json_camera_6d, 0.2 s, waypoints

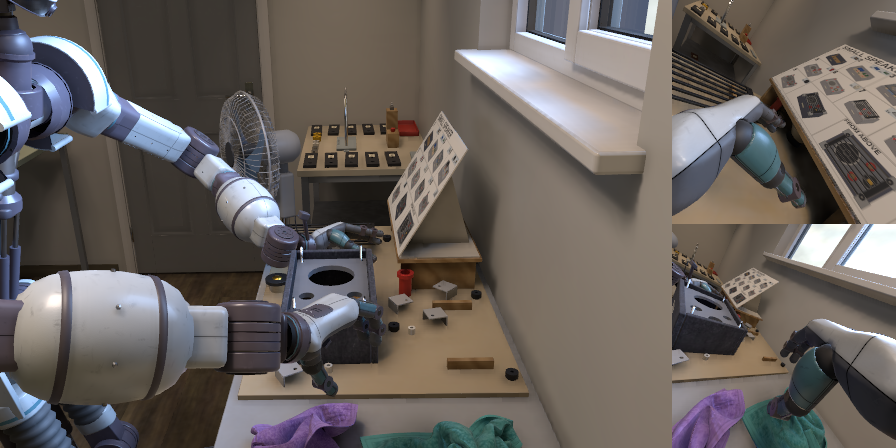R 20 207 979, 34 69 64, 59 -68 43, 81, tips 21 7 153, 34 109 155, 9 108 155. L 97 59 1666, 95 29 -5, -16 36 -92, 118, tips 22 11 153, 34 -126 155, 9 -127 154. Base. Camera 1588, -3 -93 -37
{"right": {"position": [0.020, 0.207, 0.979], "rotation": [-0.735, -0.227, 0.639, 0.588, -0.683, 0.433], "gripper": 0.081, "thumb": [0.021, 0.007, 0.153], "index": [0.034, 0.109, 0.155], "middle": [0.009, 0.108, 0.155]}, "left": {"position": [0.097, 0.059, 1.666], "rotation": [0.249, -0.885, -0.394, -0.163, 0.363, -0.917], "gripper": 0.118, "thumb": [0.022, 0.011, 0.153], "index": [0.034, -0.126, 0.155], "middle": [0.009, -0.127, 0.154]}, "base": [0.000, 0.000, 0.000]}

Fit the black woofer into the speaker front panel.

{"right": {"position": [0.020, 0.207, 0.979], "rotation": [-0.735, -0.227, 0.639, 0.588, -0.683, 0.433], "gripper": 0.081, "thumb": [0.021, 0.007, 0.153], "index": [0.034, 0.109, 0.155], "middle": [0.009, 0.109, 0.155]}, "left": {"position": [0.126, 0.063, 1.681], "rotation": [0.262, -0.888, -0.378, -0.080, 0.370, -0.926], "gripper": 0.118, "thumb": [0.022, 0.012, 0.152], "index": [0.034, -0.127, 0.155], "middle": [0.009, -0.128, 0.154]}, "base": [0.000, 0.000, 0.000]}
